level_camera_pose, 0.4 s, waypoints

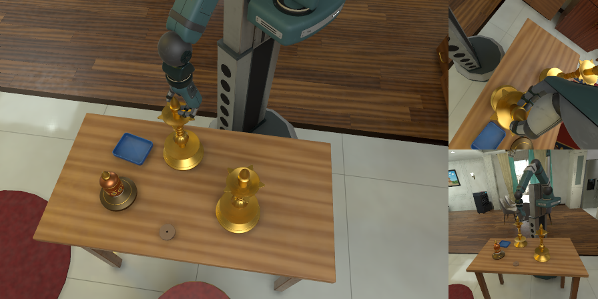R -122 740 571, -55 80 23, 74 60 -30, 31, tips 14 24 124, 21 69 125, 4 71 126. Base. Camera 1033, 2 87 49, 100 -2 0
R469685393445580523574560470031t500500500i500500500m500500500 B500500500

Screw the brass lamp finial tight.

R469685392485580558519560422016t503518495i499490498m500491497
